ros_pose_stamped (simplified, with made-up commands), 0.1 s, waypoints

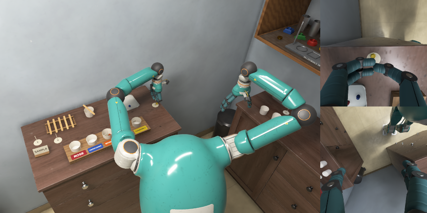R 283 -336 210, 0 0 -100, 0 100 0, 126, tips 0 -75 146, 12 74 147, -12 74 147. L 563 38 42, 0 0 -100, -95 -31 0, 0, tips 0 8 129, 12 -4 131, -12 -6 130. Base. Camera -595 227 1099, 71 -13 -69, -15 -99 4
right_pose: {position: {x: 0.2830, y: -0.3362, z: 0.2095}, orientation: {x: -0.001, y: 1.000, z: 0.000, w: 0.000}}
right_gripper: {position: 0.1261}
right_thumb: {thumb_x: 0.0000, thumb_y: -0.0749, thumb_z: 0.1456}
right_index: {index_x: 0.0115, index_y: 0.0736, index_z: 0.1467}
right_middle: {middle_x: -0.0115, middle_y: 0.0736, middle_z: 0.1467}
left_pose: {position: {x: 0.5628, y: 0.0382, z: 0.0420}, orientation: {x: -0.810, y: 0.586, z: 0.000, w: 0.000}}
left_gripper: {position: 0.0000}
left_thumb: {thumb_x: 0.0000, thumb_y: 0.0077, thumb_z: 0.1292}
left_index: {index_x: 0.0115, index_y: -0.0044, index_z: 0.1307}
left_middle: {middle_x: -0.0115, middle_y: -0.0063, middle_z: 0.1304}
base: {forward: 0.0000, left: 0.0000, turn_left: 0.000}

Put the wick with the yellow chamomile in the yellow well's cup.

left_pose: {position: {x: 0.5627, y: 0.0382, z: 0.0514}, orientation: {x: -0.807, y: 0.591, z: 0.001, w: 0.000}}
left_thumb: {thumb_x: 0.0000, thumb_y: 0.0072, thumb_z: 0.1289}
left_index: {index_x: 0.0115, index_y: -0.0034, index_z: 0.1302}
left_middle: {middle_x: -0.0115, middle_y: -0.0052, middle_z: 0.1302}
base: {forward: -0.0001, left: 0.0001, turn_left: 0.000}
